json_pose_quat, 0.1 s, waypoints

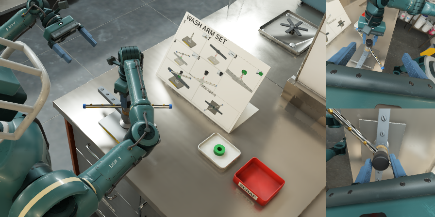R 522 72 152, -1 2 -100, 95 30 0, 43. L 454 236 308, 13 -91 -40, -98 -17 6, 110. Base. Camera -105 -645 1202, 50 43 -75, 72 -69 7
{"right": {"position": [0.522, 0.072, 0.152], "rotation": [0.009, -0.592, -0.806, -0.005], "gripper": 0.043}, "left": {"position": [0.454, 0.236, 0.308], "rotation": [0.371, 0.653, -0.525, 0.401], "gripper": 0.110}, "base": [0.000, 0.000, 0.000]}

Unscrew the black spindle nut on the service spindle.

{"right": {"position": [0.522, 0.073, 0.152], "rotation": [0.008, -0.587, -0.809, -0.004], "gripper": 0.021}}
